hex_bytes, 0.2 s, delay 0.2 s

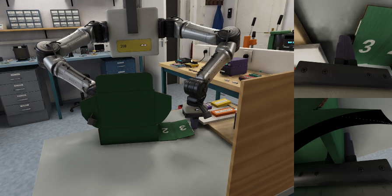R -209 405 715, 0 100 -1, -100 0 -5, 9. L 190 407 733, 0 100 0, -100 0 -5, 0. Camera 429, -2 34 94, 100 5 0

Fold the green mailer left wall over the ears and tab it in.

800801800800800800FFF80089E6C6800800800930
